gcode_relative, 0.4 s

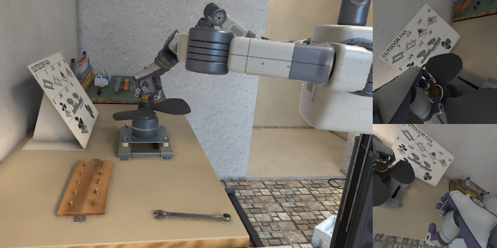R 545 -316 255, 0 0 -100, 100 6 0, 24, tips 17 20 106, 16 73 108, 6 44 74, -10 40 66, -22 39 60. L 633 -67 153, 2 0 -100, -99 12 -2, 10, tips 19 -30 106, 18 -64 107, 7 -44 66, -9 -40 59, -21 -40 53. Base. Camera 358 954 414, 12 -94 -31, -99 -15 6

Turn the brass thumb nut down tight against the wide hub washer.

T2 G91 G1 X0.3 Y-1.0 Z0.2 A-0.3 B0.2 C-11.6 S0.0
T2 M100 (middle) 0.0 -1.0 -1.5
T2 M100 (ring) -1.0 -0.7 -0.3
T2 M100 (little) -0.1 -0.5 -1.0
